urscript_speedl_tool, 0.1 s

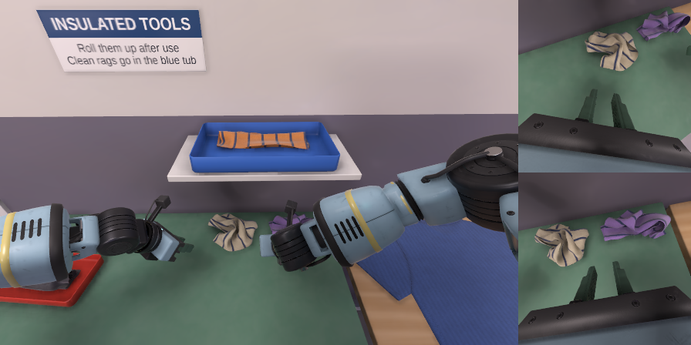R 51 528 406, -7 77 63, 100 1 10, 30. L -202 521 394, 34 81 47, 80 1 -60, 27. Base. Head 0 36. Camera 634, 0 58 81, 100 0 0

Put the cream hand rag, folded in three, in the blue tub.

speedl(in_tool([0.003, -0.030, 0.187, 0.29, 0.20, -0.34]), a=5) # right
rq_move(185) # right
speedl(in_tool([-0.025, -0.047, 0.157, 0.10, 0.14, -0.09]), a=5) # left
rq_move(193) # left
set_base([0.000, 0.000, 0.00])
set_head([0.00, 0.00])
